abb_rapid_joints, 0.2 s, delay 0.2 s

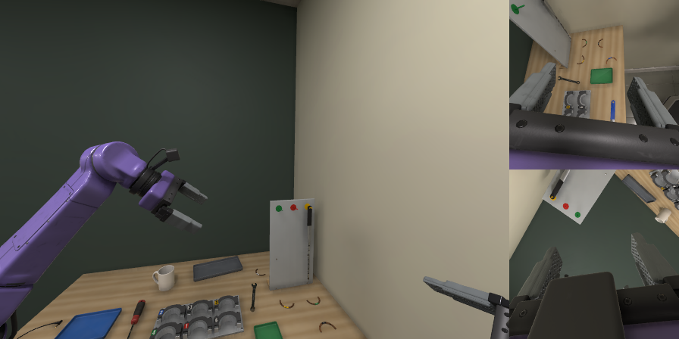R joints 146 66 69 132 71 41 -12, 474 -86 454, 74 61 -29, -59 38 -71, 94. L joints 151 76 85 92 84 110 -72, 442 364 565, 64 -46 -61, -75 -52 -40, 94. Torso joints 771. Base. Camera 131 42 704, 89 46 -7, 46 -89 0
T_ROB_R: MoveAbsJ [145.6,66.1,68.9,132.2,71.2,41.0,-12.2], vmax, fine, tool0;
T_ROB_R: g_MoveTo 94.0;
T_ROB_L: MoveAbsJ [150.8,76.1,84.7,91.8,84.2,110.2,-71.7], vmax, fine, tool0;
T_ROB_L: g_MoveTo 94.0;
Set_torso [771.2];
Set_base [0.0,0.0,0.0];

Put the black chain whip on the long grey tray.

T_ROB_R: MoveAbsJ [140.6,51.3,65.0,130.0,31.3,42.4,-1.9], vmax, fine, tool0;
